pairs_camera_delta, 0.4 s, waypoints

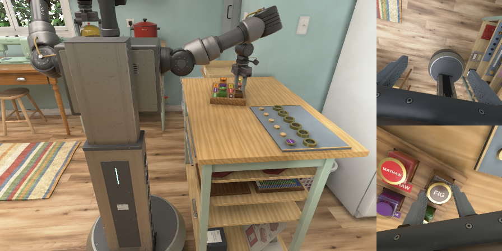R 288 -216 1319, -1 87 49, 54 42 -73, 46. L -549 -506 1322, -1 87 49, 100 -2 5, 110. Base. Camera 1390, 1 -87 -49

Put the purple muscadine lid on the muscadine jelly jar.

R: position x=+0 y=-6 z=-6 grip=+11 | L: position x=+0 y=+0 z=+0 | base forward=+0 left=+0 turn_left=+0.0
